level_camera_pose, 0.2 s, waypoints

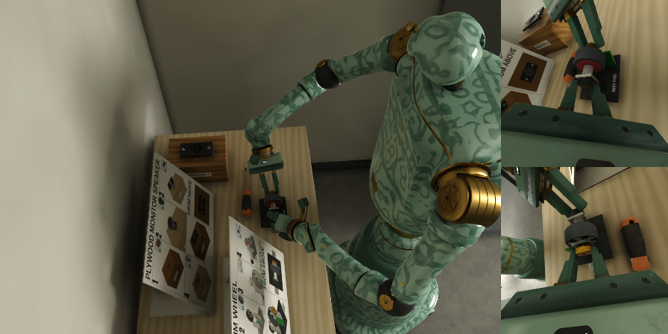R 6 1354 874, 19 73 -65, -98 22 -5, 25. L 12 1354 779, -50 54 68, 76 65 4, 26. Base. Camera 1415, -4 81 58, 100 5 0
R502838469519573435402522495025 L503838445450554568576565504026 B500500500

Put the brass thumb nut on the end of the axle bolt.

R501838469534569436409540496001 L503838445451555568577564504000 B500500499
